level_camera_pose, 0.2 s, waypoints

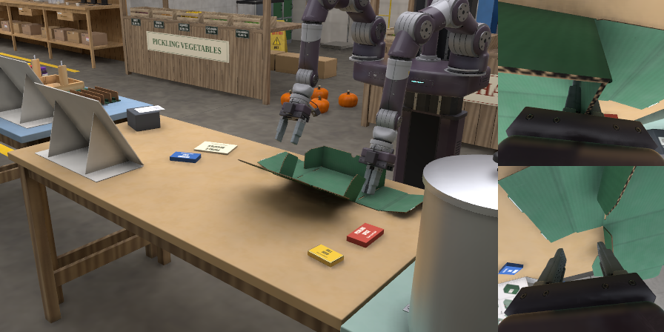R 125 552 1667, -32 84 -43, 70 -9 -70, 60. L 362 642 1443, -27 91 -32, 69 -5 -72, 9. Base. Camera 662, 0 36 93, 100 0 0
R531638667468584457570491430060 L590661611473591468569495428009 B500500500

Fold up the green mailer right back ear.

R523642678473586457570487430060 L591662611473590467569495428009
